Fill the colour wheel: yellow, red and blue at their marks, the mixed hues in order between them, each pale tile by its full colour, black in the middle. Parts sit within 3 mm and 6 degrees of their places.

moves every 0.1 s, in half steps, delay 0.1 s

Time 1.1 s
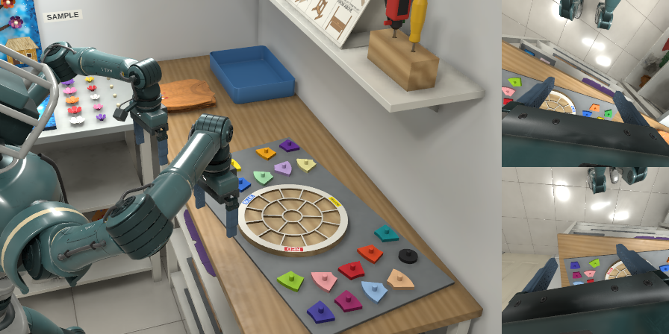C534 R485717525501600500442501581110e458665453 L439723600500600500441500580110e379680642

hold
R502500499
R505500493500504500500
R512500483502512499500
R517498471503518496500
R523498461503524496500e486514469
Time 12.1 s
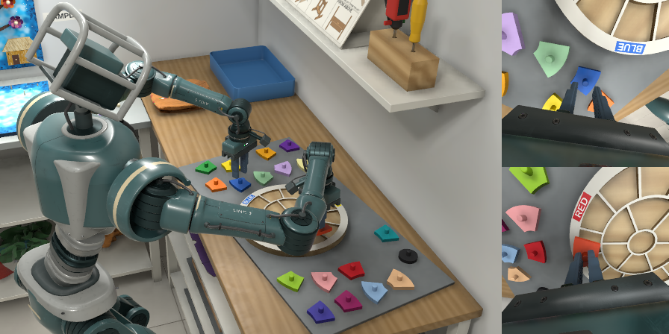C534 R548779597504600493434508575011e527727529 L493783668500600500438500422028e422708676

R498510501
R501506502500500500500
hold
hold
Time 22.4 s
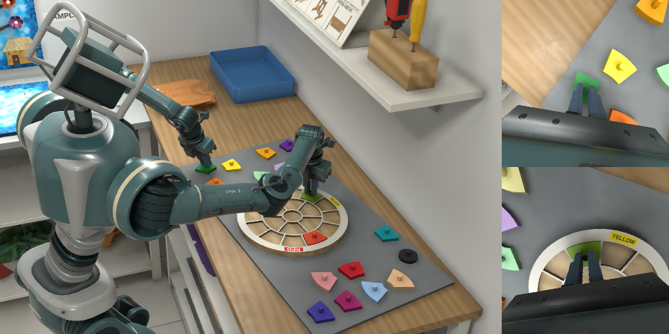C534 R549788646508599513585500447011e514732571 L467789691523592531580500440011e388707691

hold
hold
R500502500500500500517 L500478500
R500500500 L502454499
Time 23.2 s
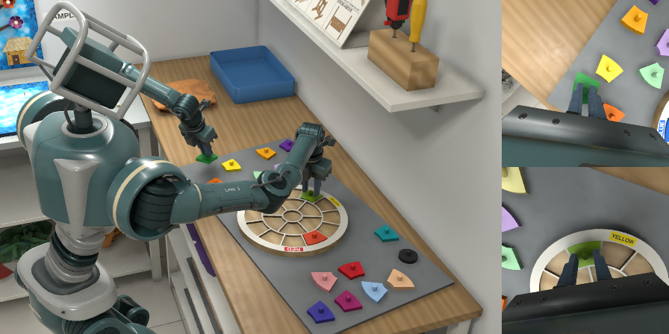C534 R549785646507599512585500447028e514731571 L470777689524592530577501436011e389701691

R534474474503512496500 L588492451500534504500
R559478457504518494500 L601496442502540504500
R579486440504526491500 L605498438501544502500
R592496429506530490500 L605500438501544502500
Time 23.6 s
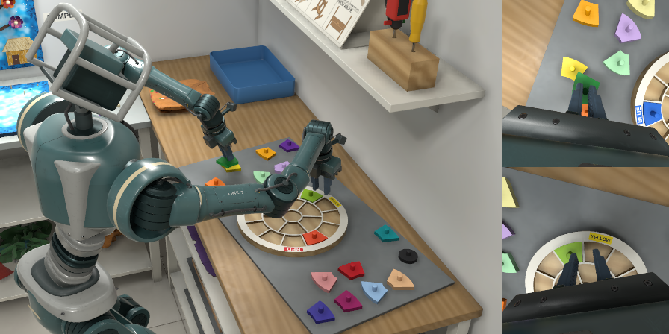C534 R560781637514598513577498436028e519730564 L491776677529593523556503417011e407702685

R600500423508532489500 L608500439503544501500
R600500423510532488500 L608500439504544500500
R600500423510532488500 L606498440504544498500
R597500426510530488500 L604498441504542496500
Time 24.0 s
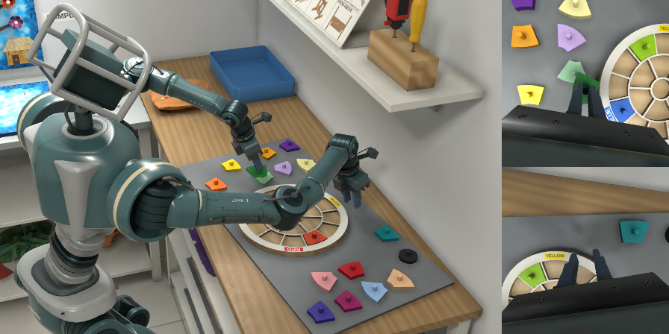C534 R579781622524596515561497421028e523730554 L511776665533593515530505405011e421705677

R591502432511528490500 L597502444504540496500
R580506437511526490500 L585508451505536497500
R554510457508518494500 L558512469504524498500
R529510478504508496500 L530514485503512496500
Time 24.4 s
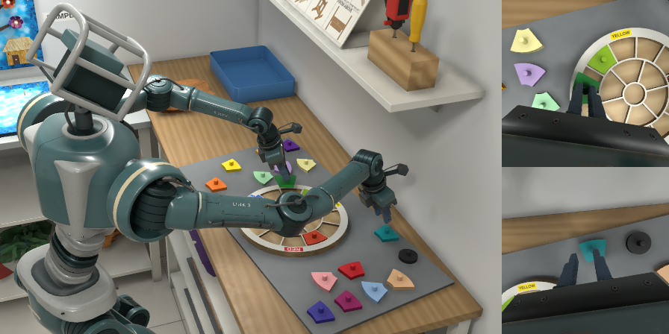C534 R598781608534593516544499410028e525730548 L531777654538592508502507400011e436712662

R511508495 L512512496501506497500
R504506498 L504508500
R500504500 L503504501
hold
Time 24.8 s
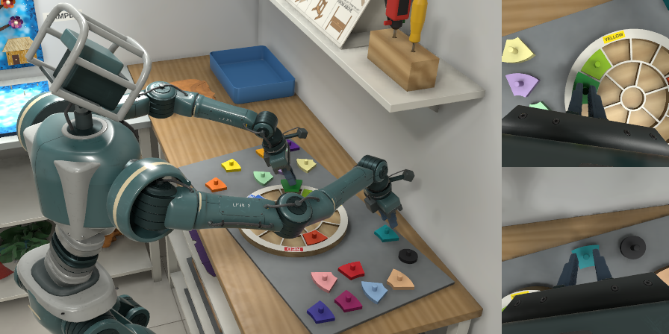C534 R600783606536592517542500409028e525730547 L534779653539592507498508400011e439715657

L498500501
R500500500500502500500
hold
hold
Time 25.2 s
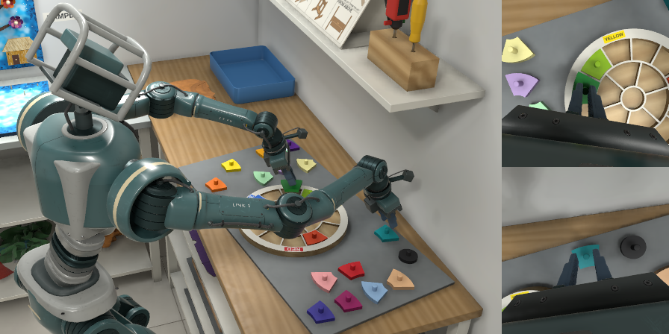C534 R600783606536592516542500409028e525730547 L533779653539592507498508400011e439715657

R498506501 L501506502
R498512501 L501514502
R498520501 L500520500
R499524498 L500520500
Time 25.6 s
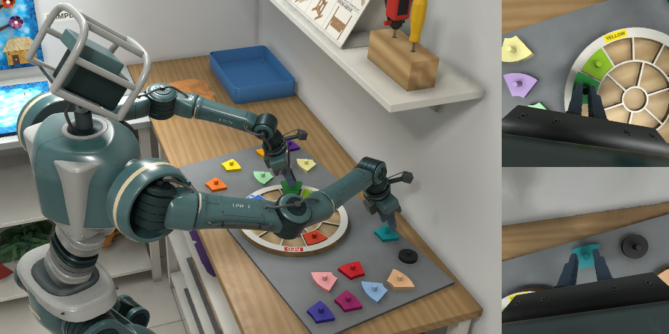C534 R600786606536592516542500409028e524731547 L534782653539592507498508400011e439717657

R499524498 L500516500
R500520500 L499512498
R500514500 L500506496
R500508500500500500472 L500504496
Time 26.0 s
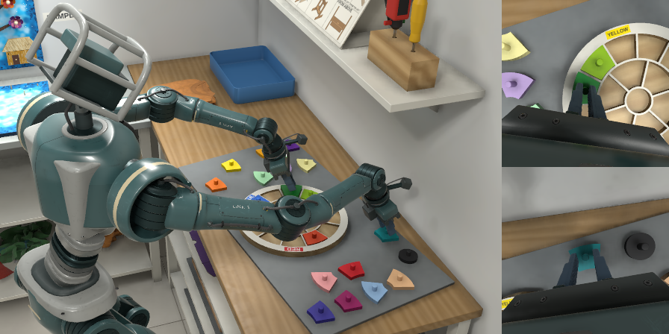C534 R600790606536592516542500409028e524733548 L533785653539592507498508400011e439718656

L501504497496500500500
L500508500491500500500
L499508503489500501500
R500500500 L499506503491500500500
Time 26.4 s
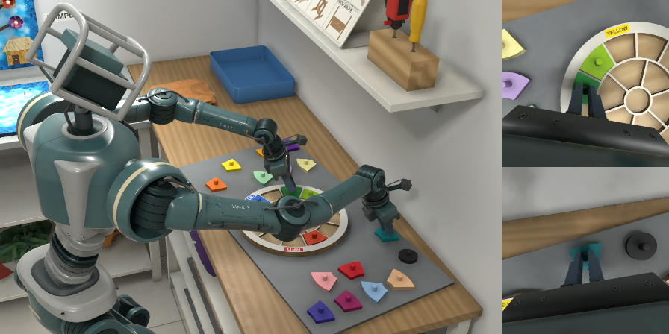C534 R600790606536592516542500409011e524733548 L533786652539592502498503400011e439720656

hold
L500500500497500499500
hold
hold
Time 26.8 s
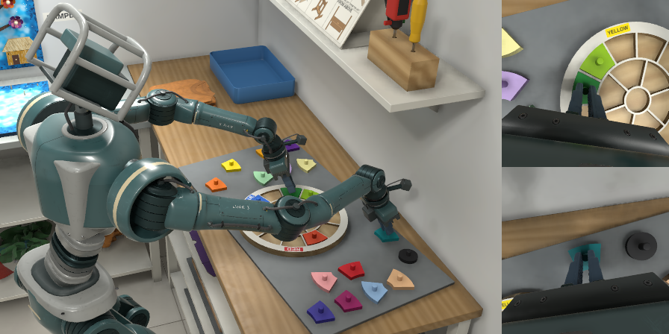C534 R600790606536592516542500409011e524733548 L533786653539592499498500400011e439721657

R500478500 L501500502500500500517
R500454500
R496442500498498501500 L500496500
R485448505497492504500 L499490498
